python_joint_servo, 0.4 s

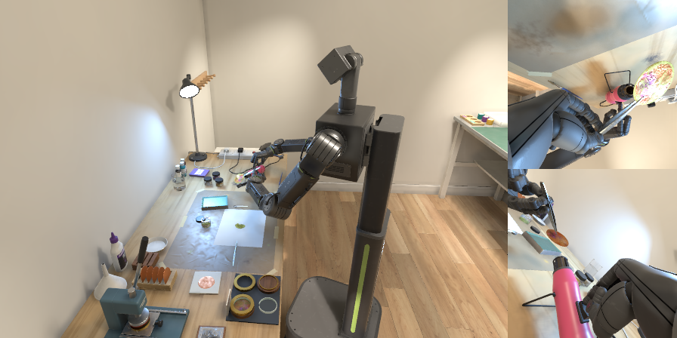R joints 32 33 -21 46 115 -55 -94, 608 -291 843, 35 40 -85, 56 64 53, 0, tips 18 37 68, 14 41 105, 5 37 62, -8 34 56, -19 32 50. L joints 28 8 -54 71 101 -27 130, 527 -148 899, 55 -76 33, 23 53 82, 0, tips 12 -33 104, 20 -46 105, 5 -45 105, -8 -36 47, -18 -36 43. Torso joints 788. Base. Camera -188 1198 1693, 42 -78 -46, -89 -46 -3
right.servo_j([0.556, 0.574, -0.373, 0.807, 2.005, -0.964, -1.641])
right.gripper.move(0.000)
right.move_thumb(0.018, 0.037, 0.068)
right.move_index(0.014, 0.041, 0.105)
right.move_middle(0.005, 0.037, 0.062)
right.move_ring(-0.008, 0.034, 0.056)
right.move_little(-0.019, 0.032, 0.050)
left.servo_j([0.494, 0.135, -0.939, 1.234, 1.763, -0.465, 2.273])
left.gripper.move(0.000)
left.move_thumb(0.012, -0.033, 0.104)
left.move_index(0.020, -0.046, 0.105)
left.move_middle(0.005, -0.045, 0.105)
left.move_ring(-0.008, -0.036, 0.047)
left.move_little(-0.018, -0.036, 0.043)
torso.move(0.788)
base.move(0.000, 0.000, 0.000)

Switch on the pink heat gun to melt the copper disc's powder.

right.servo_j([0.566, 0.623, -0.404, 0.832, 2.040, -0.969, -1.616])
right.move_index(0.014, 0.040, 0.105)
right.move_middle(0.005, 0.037, 0.063)
right.move_little(-0.018, 0.032, 0.050)
left.servo_j([0.492, 0.136, -0.939, 1.237, 1.762, -0.464, 2.272])
left.move_thumb(0.013, -0.045, 0.100)
left.move_index(0.019, -0.041, 0.103)
left.move_middle(0.004, -0.040, 0.102)
